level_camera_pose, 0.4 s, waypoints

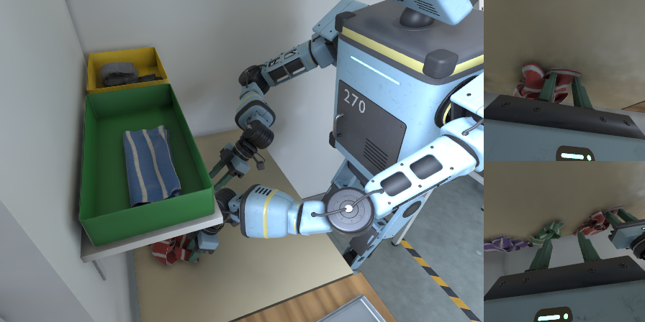R -78 661 676, -66 71 -25, 35 0 -94, 50. L -135 756 475, -44 89 -10, 23 0 -97, 31. Base. Camera 1553, 1 65 76, 100 -1 0
R480665419434571475535500406050 L466689369456589490523500403031 B500500500

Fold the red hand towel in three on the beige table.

R481665419434571475535500406050 L466690369456589490524500403025 B500499500
